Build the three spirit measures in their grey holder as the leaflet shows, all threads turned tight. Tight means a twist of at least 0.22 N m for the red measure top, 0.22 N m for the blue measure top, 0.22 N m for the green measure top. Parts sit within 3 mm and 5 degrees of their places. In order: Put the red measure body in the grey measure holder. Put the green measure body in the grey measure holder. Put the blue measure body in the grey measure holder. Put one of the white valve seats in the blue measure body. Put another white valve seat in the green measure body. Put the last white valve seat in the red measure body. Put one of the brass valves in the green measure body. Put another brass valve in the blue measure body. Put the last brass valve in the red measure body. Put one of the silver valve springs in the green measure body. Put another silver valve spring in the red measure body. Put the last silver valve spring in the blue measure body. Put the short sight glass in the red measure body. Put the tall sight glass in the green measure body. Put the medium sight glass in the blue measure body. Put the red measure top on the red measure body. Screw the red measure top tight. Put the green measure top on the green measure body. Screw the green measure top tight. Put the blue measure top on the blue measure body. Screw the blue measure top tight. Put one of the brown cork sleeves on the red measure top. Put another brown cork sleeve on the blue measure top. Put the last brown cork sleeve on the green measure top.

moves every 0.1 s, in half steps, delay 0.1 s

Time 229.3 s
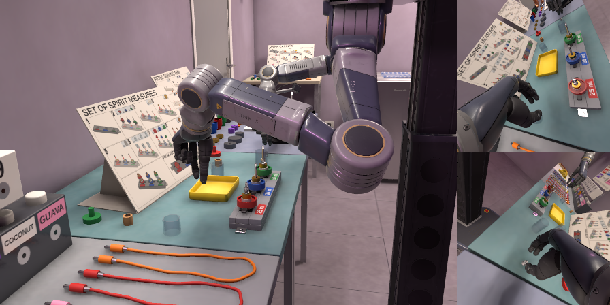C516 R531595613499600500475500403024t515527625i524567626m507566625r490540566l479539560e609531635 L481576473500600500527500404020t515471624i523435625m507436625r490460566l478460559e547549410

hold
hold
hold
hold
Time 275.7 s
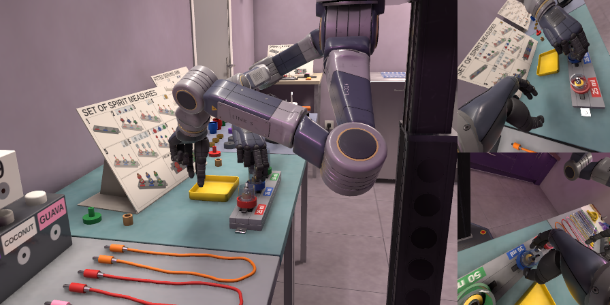C516 R515590513499600500527500404045t515516624i524577626m507577625r490541560l478540554e532536609 L481576473500600500526500404046t515484624i524423625m506423625r490460566l478461560e548550411

Rr500500503
Rr500500502l500500502
Rr500500502
Rr500500502
Rr500500502l500500502
R502496502 L502498500
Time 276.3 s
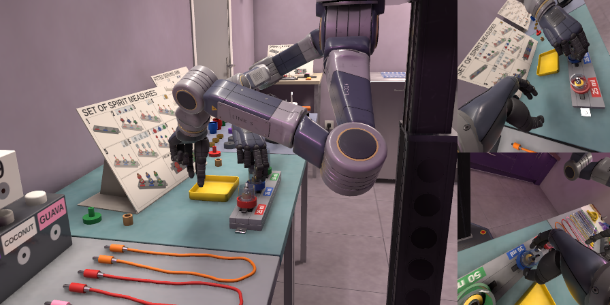C516 R515590513499600500527500404045t515516624i524577626m507577625r490541565l478540558e532536609 L481576473500600500526500404046t515484624i524423625m506423625r490460566l478461560e548550411

R502482502r500499501 L500494492
R502464502t500496500i500504500m500504500 L497490480498500500500
R504452502t500495500i500505500m500505500e488474505 L494490464e503484488
R502448504m500505500e490472507 L489492450e507484486
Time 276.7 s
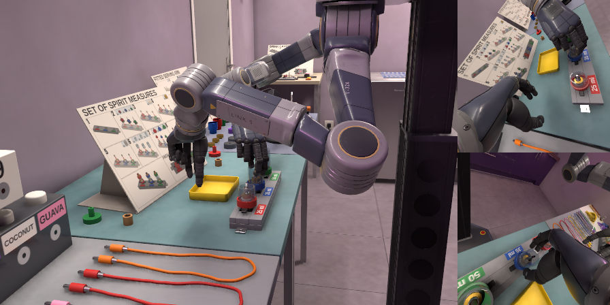C516 R515584513499600500527500404049t515515624i524579626m507579625r490540566l478539560e531534610 L480575469500600499526500404046t515484624i524423625m506423625r490460566l478461560e548549410

R497458516500502500500e499480514 L487494437e507484488
R492468532e511486523 L484492431e503484488
R485478555500502500500e524490537 L485492433e501482488
R480482573500504500500e534492544 L485494439e499484488
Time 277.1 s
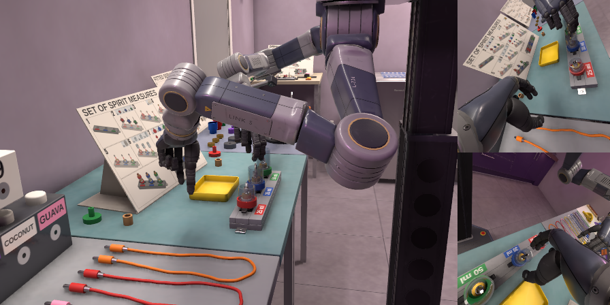C516 R513576518499600500526500404055t515512624i524582626m507582625r490540566l478540560e531529613 L476574455500600500526500404046t515484624i524423625m506423625r490460566l478461560e549545407

R474488585500504500500e542494548 L489498450e498488492
R471494594500504500500e546496546 L492502464e498492496
R469500596e546500540 L497512478
R469508596502502500500e542500532 L499516488
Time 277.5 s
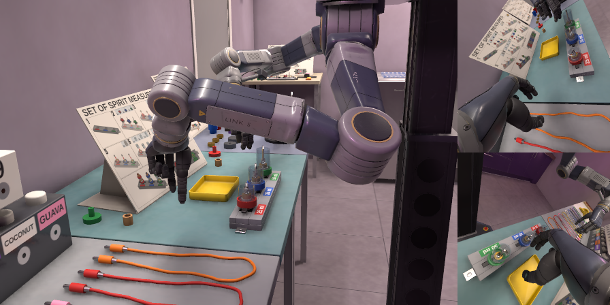C516 R507574537499600499523500403055t515512624i524582626m507582625r490540566l478540560e541528624 L473574445500600500526500404046t515484624i524423625m506423625r490460566l478461560e549543405

R471514594502504498500e539504526 L500510496
R471518594e535502522 L502504500
R473522596500502500500e531500518
R475522595e529500517
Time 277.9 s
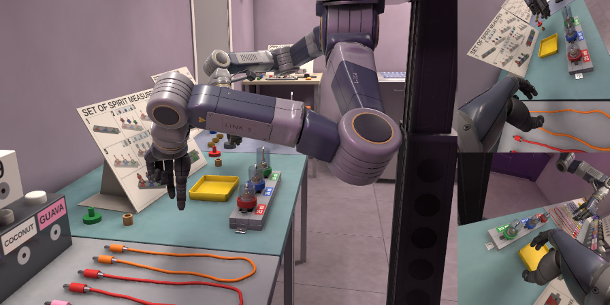C516 R500577558500600500521500402055t515512624i524582626m507582625r490540566l478540560e550529630 L473576444500600500526500404046t515484624i524423625m506423625r490460566l478461560e550543406

R477522595502504500500e523500513
R477522595502506500500e521500511
R479522595500508500500e516498509
R479520595500510500500 L502498500
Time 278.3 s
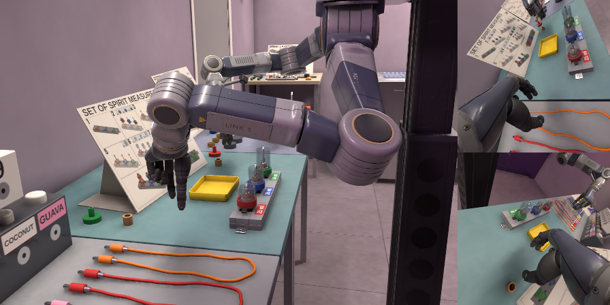C516 R494582579500600499518499402055t515512624i524582626m507582625r490540566l478540560e556529633 L473576444500600499526500404046t515484624i524423625m506423625r490460566l478461560e550543406

R479518595502514500500
R479516595502516500500
R479514595502516500500e500492502
R481514591502518500500e494488502
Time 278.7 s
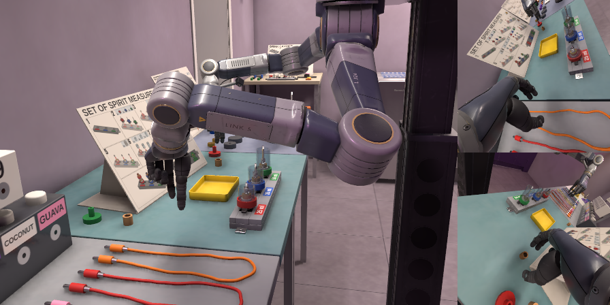C516 R488587604500600499505499400055t515512624i524582626m507582625r490540566l478540560e559528634 L473576444500600499526499404046t515484624i524423625m506423625r490460566l478461560e550543406

R484516579502518500500e492494498
R485516565500516502500e490498497
R490518545500512502500
R495520526502508500500
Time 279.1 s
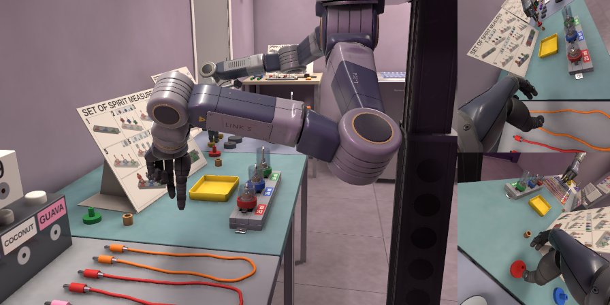C516 R485591618500600499493499400055t515512624i524582626m507582625r490540566l478540560e557528634 L473576444500600499526499404046t515484624i524423625m506423625r490460566l478461560e550543406

R499514510
R502508502
R504504500
hold
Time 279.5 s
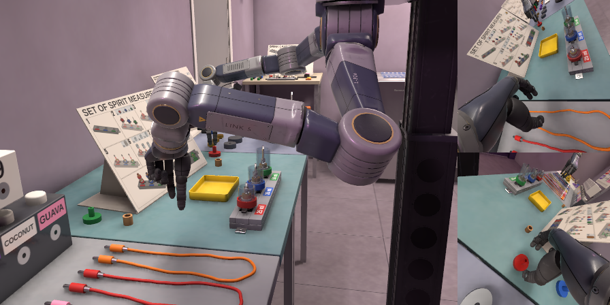C516 R485593620500600500492500400055t515512624i524582626m507582625r490540566l478540560e556529633 L473576444500600499526499404046t515484624i524423625m506423625r490460566l478461560e550543406

R502500500
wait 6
R502498498
hold
R502498500
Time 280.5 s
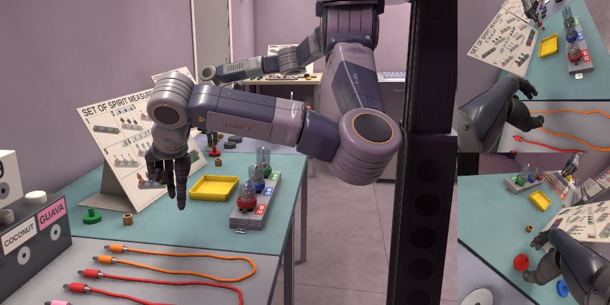C516 R485594620500600500492500400055t515512624i524582626m507582625r490540566l478540560e556529633 L473576444500600499526499404046t515484624i524423625m506423625r490460566l478461560e550543406

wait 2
R504506500
R504514502
R502524502
R502530500
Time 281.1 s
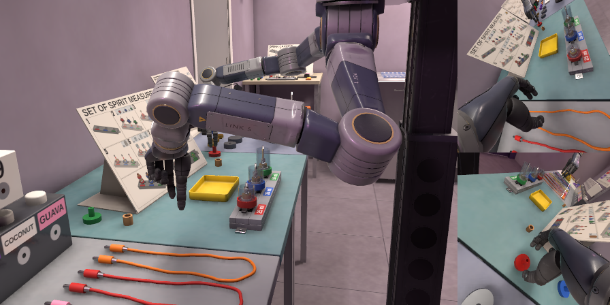C516 R485596620500600500491500400055t515512624i524582626m507582625r490540566l478540560e556530632 L473576444500600499526499404046t515484624i524423625m506423625r490460566l478461560e550543406

R502530498
R502524500
R502520500
R502518500
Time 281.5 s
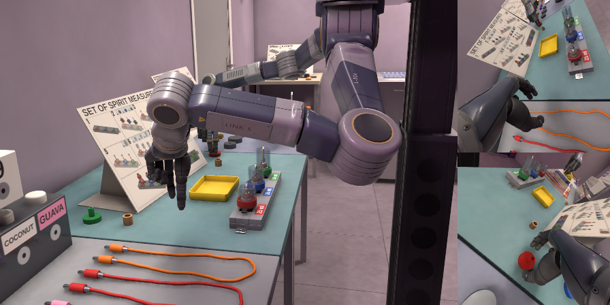C516 R485601620500600500492500400055t515512624i524582626m507582625r490540566l478540560e555532631 L473576444500600499526499404046t515484624i524423625m506423625r490460566l478461560e550543406

R502514500
R502508500
hold
R502500500
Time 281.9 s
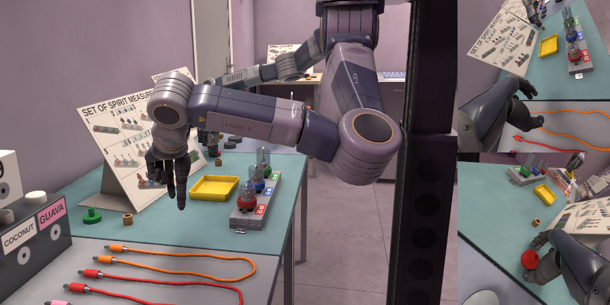C516 R485605620500600500492500400055t515512624i524582626m507582625r490540566l478540560e554534630 L473576444500600499526499404046t515484624i524423625m506423625r490460566l478461560e550543406

Rt500505500i500496500m500496500
Rt500506500i500495500m500495500
Rt500506500i500495500m500495500
Rt500505500i500495500m500495500
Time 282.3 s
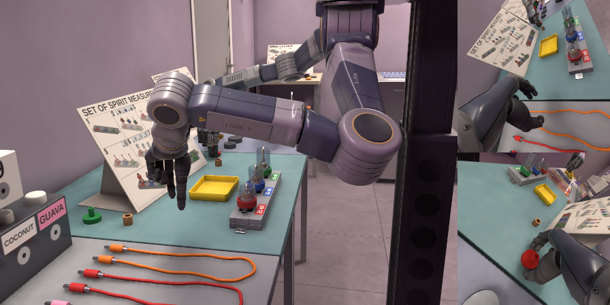C516 R485605620500600500492500400046t515516624i524577626m507578625r490540566l478540560e554534630 L473576444500600499526499404046t515484624i524423625m506423625r490460566l478461560e550543406

Rt500504500i500495500m500495500
Rt500504500i500494500m500495500
Rt500504500i500494500m500495500
Rt500499500i499500500m500495500
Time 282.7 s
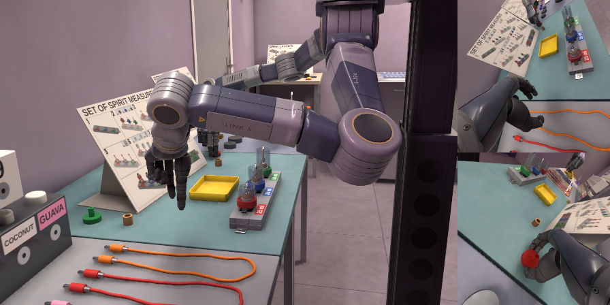C516 R485605620500600500492500400039t515519625i524573626m507573625r490540566l478540560e554534630 L473576444500600499526499404046t515484624i524423625m506423625r490460566l478461560e550543406

Rt500504499i499498499m500499499
Rt501510498i499495499m500497499r500500498l501500498
Rt501517497i500492498m500495498r500500497
Rt501517497i499491498m499493498l501500497
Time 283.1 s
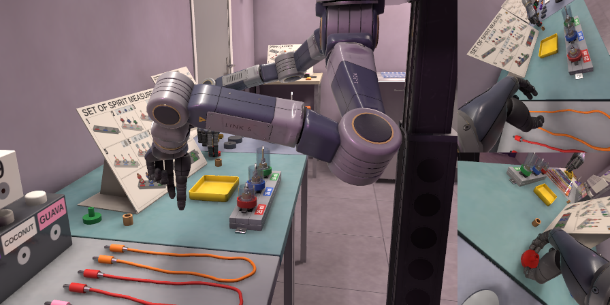C516 R485605620500600500492500400037t515520624i524572625m507572625r490540564l479540558e554534630 L473576444500600499526499404046t515484624i524423625m506423625r490460566l478461560e550543406

Rr500500497
R502492498m499492498r500500497l501500498
R502486500l500500498
R502478500r500500497l500500498
